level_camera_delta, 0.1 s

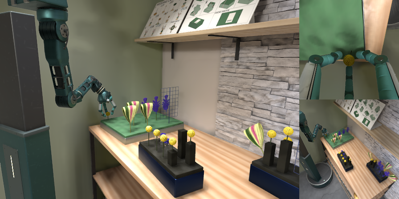R -282 385 1346, 11 98 17, -99 10 8, 39, tips 0 -28 153, 24 14 152, -24 14 152. Base. Camera 489, 0 21 98, 100 -1 0

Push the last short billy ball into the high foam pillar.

R500500500500500500485t500506500i493496500m508496500 B500500500
